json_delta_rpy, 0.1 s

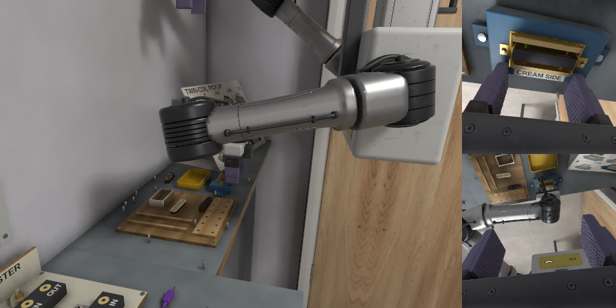R 500 30 487, 0 0 -100, 0 -100 0, 94. L 379 13 41, 0 0 -100, 0 -100 0, 70. Base. Camera 211 849 381, 20 -93 -31, -97 -22 3

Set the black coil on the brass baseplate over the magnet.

{"left": {"position": {"x": 0.6, "y": 1.7, "z": 5.9}, "grip": 0.82}}
